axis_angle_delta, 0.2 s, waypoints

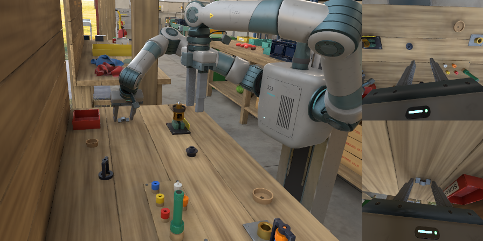R 656 -388 20, -3 -56 -82, 100 -6 0, 62. L 558 81 219, 0 0 -100, 0 100 0, 50. Base. Camera 971 817 494, -42 -83 -36, -90 43 5

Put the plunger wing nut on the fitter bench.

right position: 0.0 0.2 -0.1; rotation: -1.00 0.06 0.00 12.1
left position: 0.0 0.0 0.0; rotation: -0.08 -0.09 -0.99 0.1
base: 0.0 0.0 0.0
